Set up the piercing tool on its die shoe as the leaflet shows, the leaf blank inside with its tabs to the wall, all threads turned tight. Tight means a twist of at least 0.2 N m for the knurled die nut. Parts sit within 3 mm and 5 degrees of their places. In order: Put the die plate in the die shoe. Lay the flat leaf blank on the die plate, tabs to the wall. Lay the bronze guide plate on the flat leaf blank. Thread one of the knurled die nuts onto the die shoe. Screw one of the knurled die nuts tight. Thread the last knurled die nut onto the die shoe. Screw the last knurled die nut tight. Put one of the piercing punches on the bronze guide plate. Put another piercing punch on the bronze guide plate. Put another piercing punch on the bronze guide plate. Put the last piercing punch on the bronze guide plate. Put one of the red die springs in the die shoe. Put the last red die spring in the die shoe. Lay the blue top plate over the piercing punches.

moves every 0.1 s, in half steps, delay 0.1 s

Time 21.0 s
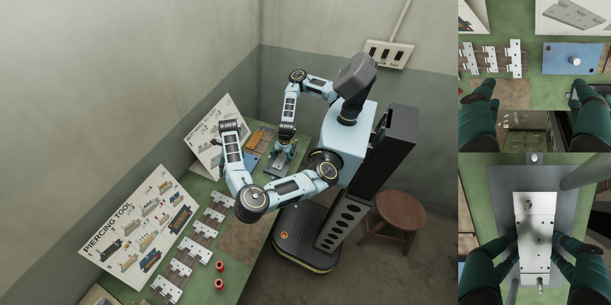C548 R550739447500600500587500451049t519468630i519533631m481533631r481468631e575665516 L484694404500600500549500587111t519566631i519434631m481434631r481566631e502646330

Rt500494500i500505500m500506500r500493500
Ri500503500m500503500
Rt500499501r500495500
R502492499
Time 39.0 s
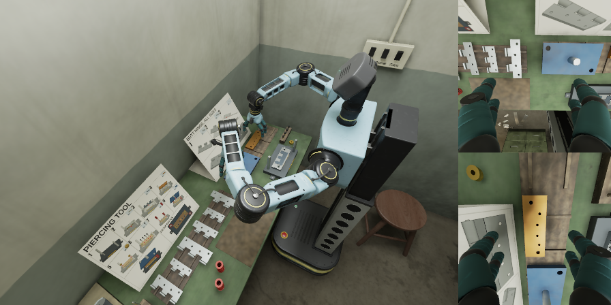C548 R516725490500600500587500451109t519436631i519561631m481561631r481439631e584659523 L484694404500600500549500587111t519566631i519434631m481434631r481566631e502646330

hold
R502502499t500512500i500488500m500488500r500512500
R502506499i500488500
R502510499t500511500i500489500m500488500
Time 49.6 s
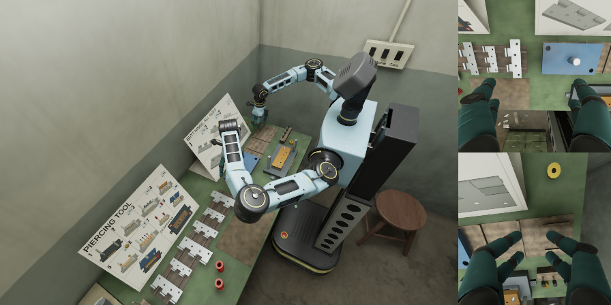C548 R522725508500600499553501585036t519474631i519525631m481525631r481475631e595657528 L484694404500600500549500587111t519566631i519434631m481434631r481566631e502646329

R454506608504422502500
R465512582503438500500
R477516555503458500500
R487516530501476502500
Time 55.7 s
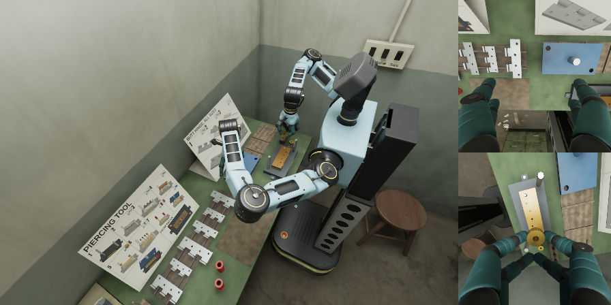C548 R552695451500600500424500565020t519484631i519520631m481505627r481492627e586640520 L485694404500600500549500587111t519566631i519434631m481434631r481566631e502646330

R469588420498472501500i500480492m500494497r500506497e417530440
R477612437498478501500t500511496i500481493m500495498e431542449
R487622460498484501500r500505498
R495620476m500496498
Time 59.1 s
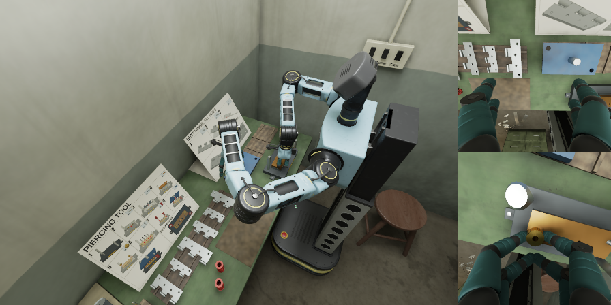C548 R548731430500600499534501594018t519484631i519518630m481503626r481494627e563658504 L484694404500600500549500587111t519566631i519434631m481434631r481566631e502646330

R488498484500646500500t500524488i500464479m500477484r500524484
R491498492500604500500t500509497i500487496m500492496r500509496
R498498497500548500500t500499500i500501500m500501500r500499500
R508498504500472500500t500497500i500503500m500503500r500497500
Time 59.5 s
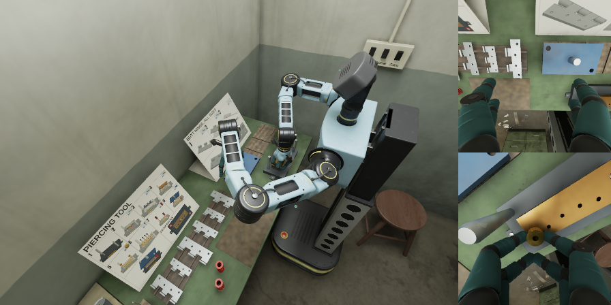C548 R545731428500600500589500546020t519483631i519519631m481504626r481493627e562660501 L484694404500600500549500587111t519566631i519434631m481434631r481566631e502646330

R514498509500412500500t500495500i500505500m500504500r500495500
R517498515500372500500t500494500i500506500m500512503r500490502
R517498519498354501500t500494500i500504500m500514504r500489503
R511500521498348501500t500498500i500501500m500513503r500490503
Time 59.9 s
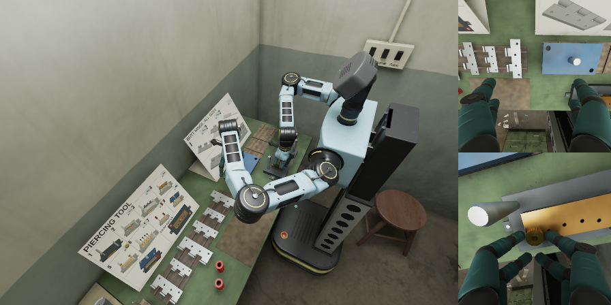C548 R547731430500600500558500581031t519477631i519524631m481511628r481486628e562660502 L484694404500600500549500587111t519566631i519434631m481434631r481566631e502646330

R507500525498348501500i500499500m500509502r500493502
R501500524501348502500i500498500
R495498524501348502500m500503501r500497501
R491498522501348502500
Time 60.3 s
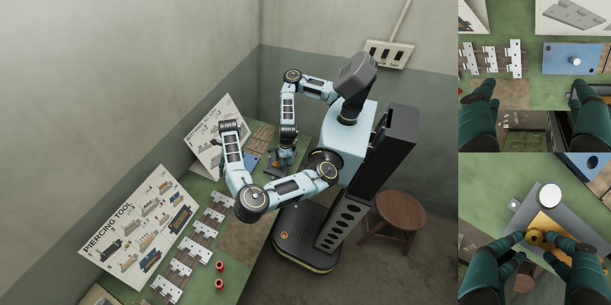C548 R548731434500600500475500597032t519476631i519524631m481522631r481478631e565658506 L484694404500600500549500587111t519566631i519434631m481434631r481566631e502646330

R489498519500356500500t500506500i500494500m500495500r500505500
R493500513500396500500t500512500i500488500m500489500r500512500
R496500505500450500500t500512500i500488500m500489500
R506500498500526500500t500502498i500496498m500496498r500504498e499494498
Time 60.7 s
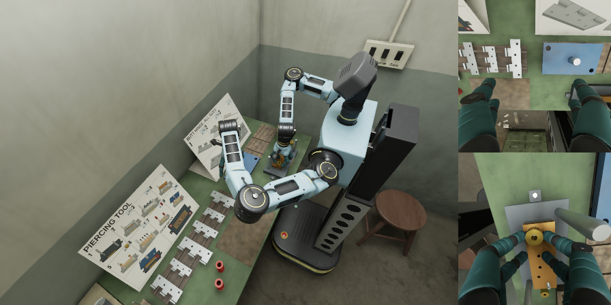C548 R546731436500600500416500555021t519481632i519519632m481517631r481484631e566656507 L484694404500600500549500587111t519566631i519434631m481434631r481566631e502646330

R511500491500590500500t500513493i500478489m500483491r500517491
R513502485500630500500t500524486i500463476m500470479r500530479
R513500480500648500500t500529483i500458470m500466474r500534474
R510498477500652500500t500528484i500460472m500473480r500527480
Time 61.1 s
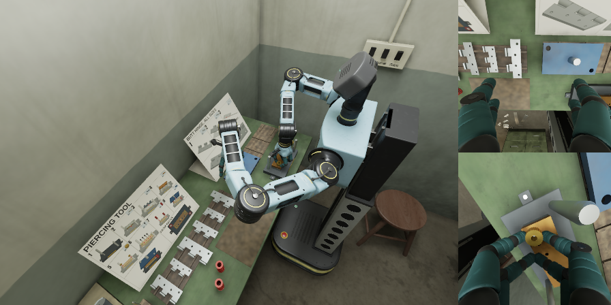C548 R547731435500600500450500587019t519482630i519517630m481505626r481495626e565656506 L484694404500600500549500587111t519566631i519434631m481434631r481566631e502646330

R505498476500654500500t500530484i500458470m500471479r500529479
R499498476500654500500
R493498478500654500500
R490498480498652501500
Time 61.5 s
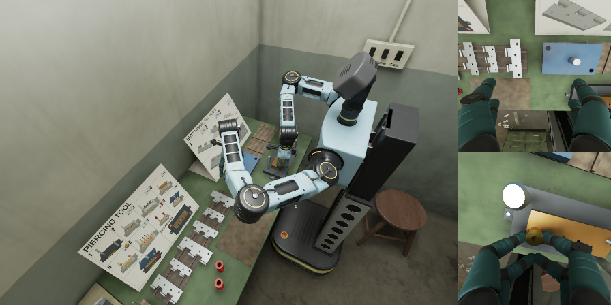C548 R548731431500600500535500594018t518483630i519517630m481505626r481495626e563658504 L484694404500600500549500587111t519566631i519434631m481434631r481566631e502646330

R487498483498644501500t500523490i500465480m500477485r500523485
R490498490498602501500t500508497i500487495m500492495r500508495e495502494
R496498495500548500500t500499500i500501500m500501500r500499500e496496495
R505498504500472500500t500497500i500503500m500503500r500497500
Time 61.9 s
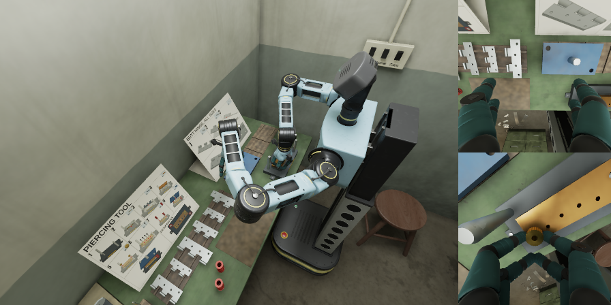C548 R546731428500600499589500546020t518482630i519518631m481506626r481495627e562661501 L484694404500600500549500587111t519566631i519434631m481434631r481566631e502646330

R514498509500410500500t500496500i500504500m500504500r500496500
R517498515500370503500
R516500521498354501500t500499500
R511500521500350500500m500507502r500492502
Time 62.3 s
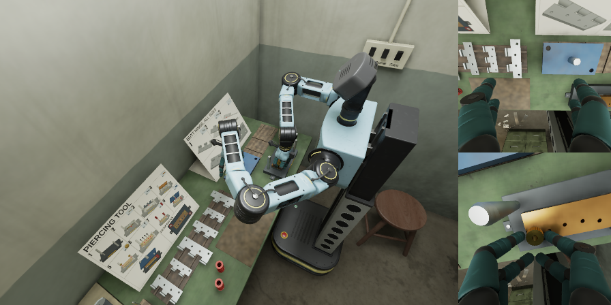C548 R547731430500600499558501582028t518478630i519522631m481509627r481491627e562659502 L484694404500600500549500587111t519566631i519434631m481434631r481566631e502646330

R508500524500348500500t500499501m500510503r500490503
R501500524501346502500i500501500m500511504r500489504
R497500525500346503500m500509503r500492503
R491500522500348500500t500499500r500494501
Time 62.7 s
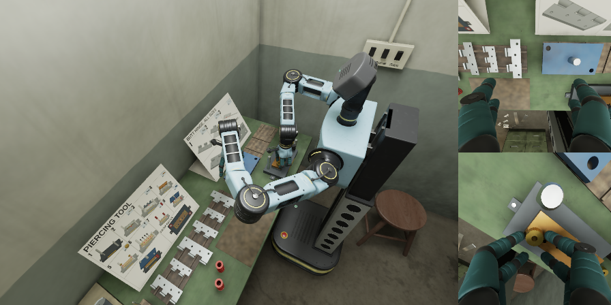C548 R548731433500600500475500597029t518477631i519523631m481519630r481481630e564657505 L484694404500600500549500587111t519566631i519434631m481434631r481566631e502646330

R489498519500358500500r500496501e509484511
R491498512500398500500
Rm500501500
hold
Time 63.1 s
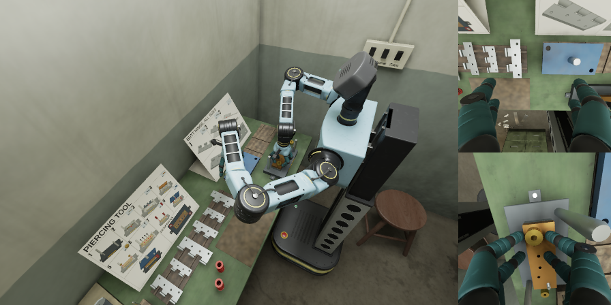C548 R546731436500600499416500555031t518477631i519523631m481522631r481477631e566655507 L484694404500600500549500587111t519566631i519434631m481434631r481566631e502646330

Rm500501500
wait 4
R504500502
hold
hold
hold
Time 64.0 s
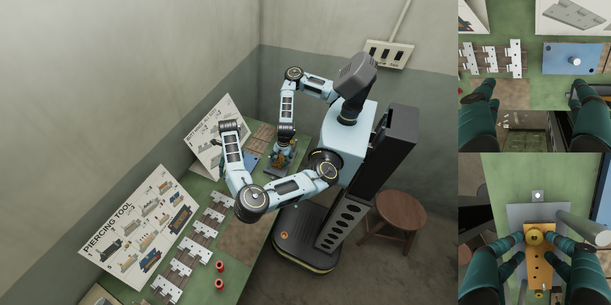C548 R546731436500600499414500551031t518477631i519523631m481523631r481476631e566655507 L484694404500600500549500587111t519566631i519434631m481434631r481566631e502646330

R503500500501498502500t500505500i500494500m500495500r500506500
R503500500501504502500t500511500i500488500m500488500r500512500
R509500496501544502500t500511500r500512500
R513500490500592500500t500504498i500492497m500493497r500508497
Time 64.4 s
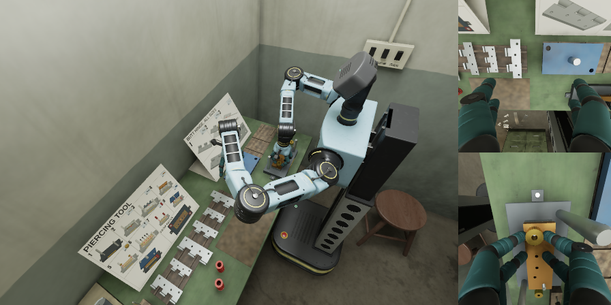C548 R546731436500600500415500553021t518481631i519519632m481517631r481483631e566655507 L484694404500600500549500587111t519566631i519434631m481434631r481566631e502646330

R515500483500630500500t500515492i500474487m500479489r500522488
R513500480500648500500t500526485i500460473m500467477r500533476
R509500478500652500500t501529483i500458469m500468475r500532474e488512484
R505498476500652500500t501531483i500457469m500470477r500530477e487508483
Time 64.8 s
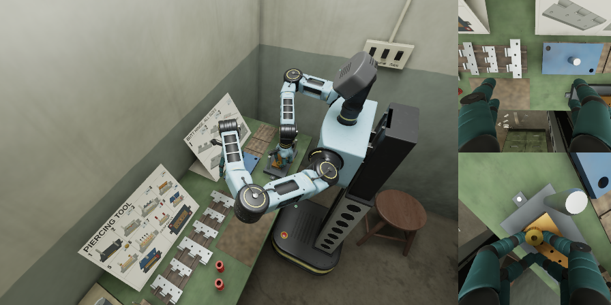C548 R548731434500600500470500595018t518482630i519517631m481505626r481496626e565657506 L484694404500600500549500587111t519566631i519434631m481434631r481566631e502646330

R499498476498654501500m500471478r500529478e488512484
R493498478498654501500t500530484e488516484
R488498481498654501500e489514486
R486498485500644500500t500523489i500465479m500477485r500523484e491514484
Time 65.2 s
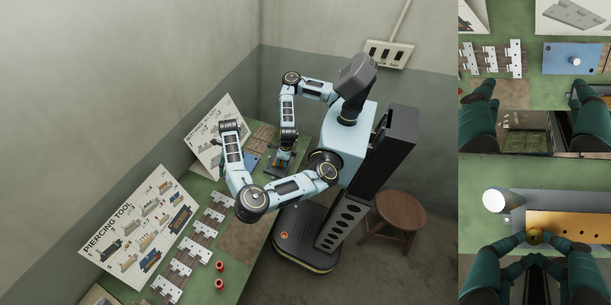C548 R548732430500600500554500584018t519483630i519517631m481505626r481496626e563659503 L484694404500600500549500587111t519566631i519434631m481434631r481566631e502646330

R490498490500602500500t500508497i500487495m500492496r500508496
R496498498501548502500t500499500i500501500m500501500r500499500
R506498505500472503500t500497500i500503500m500503500r500497500
R513498510500412503500t500496500i500504500m500504500r500496500
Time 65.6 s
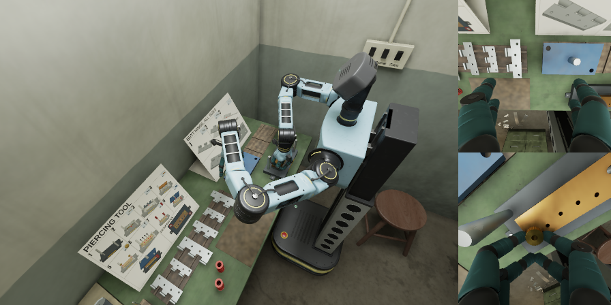C548 R546731428500600500589500545022t519481630i519519631m481507627r481494627e561661501 L484694404500600500549500587111t519566631i519434631m481434631r481566631e502646330

R517498515500370500500
R516498521500354500500
R511500521500348500500t500500501i500502500m500507502r500492502
R508500524500348500500t500500501m500510503r500489503
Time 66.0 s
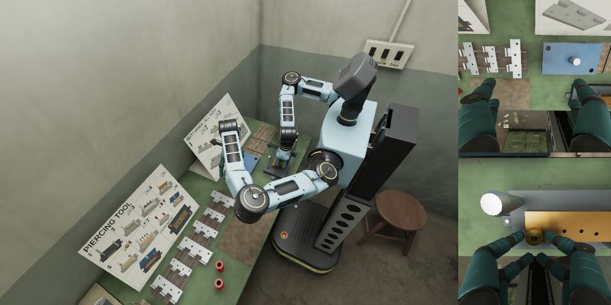C548 R548731431500600500539500592028t519478630i519522631m481510627r481491627e563659503 L484694404500600500549500587111t519566631i519434631m481434631r481566631e502646330

R501500524500348500500t500499501m500511504r500489504
R498498524500348500500m500508503r500491503
R491498522500348500500m500505502
R489500519500356500500t500506500i500494500m500496501r500504501
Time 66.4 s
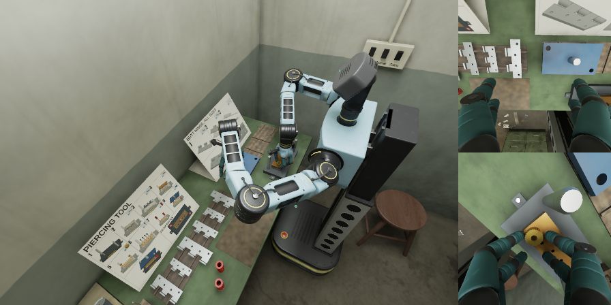C548 R548731434500600500454500589030t519477631i519523631m481521630r481479630e565657506 L484694404500600500549500587111t519566631i519434631m481434631r481566631e502646330

R490500513500396500500t500512500i500488500m500489500r500511500e503488500
R496500505500450500500i500488500
R506500498500526500500t500507497i500489496m500489496r500510496
R513500490500590500500t500518490i500472484m500477486r500523486
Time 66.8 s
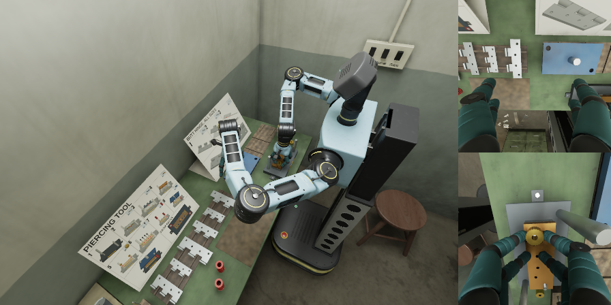C548 R546731436500600500415500553021t519482632i519519633m481512631r481488631e566655507 L484694404500600500549500587111t519566631i519434631m481434631r481566631e502646330

R513502485500630500500t500528483i500458470m500466474r500534474
R513500480500648500500t500528483i500458470
R509498478500652500500t500531483i500457469m500470477r500530477
R505498476500652500500
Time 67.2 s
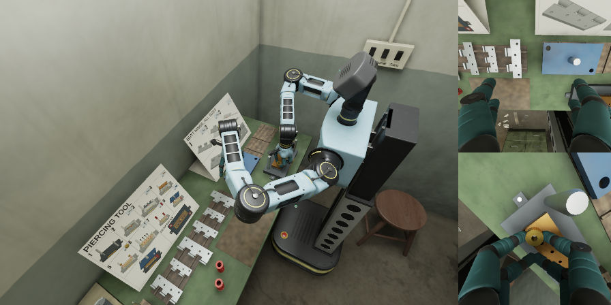C548 R548732434500600500470500595018t519483630i519517631m481505626r481495626e565657506 L484694404500600500549500587111t519566631i519434631m481434631r481566631e502646330

R499498478500654500500
R494498479500654500500e487512483
R490498480501654502500e488508484
R486498485501644502500t500524488i500465479m500477484r500524484
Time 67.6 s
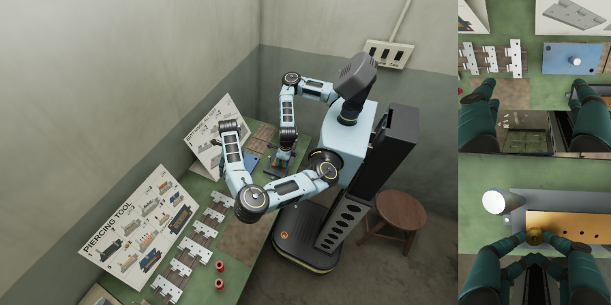C548 R547732430500600500554500584018t519483630i519517631m481505626r481495626e563660503 L484694403500600500549500587111t519566631i519434631m481434631r481566631e502646330

R490498490500602503500t500508497i500487495m500491496r500509496
R498498497498548501500t500499500i500501500m500501500r500499500
R506498505498472501500t500497500i500503500m500503500r500497500
R514498509500412500500t500495500i500504500m500504500r500496500
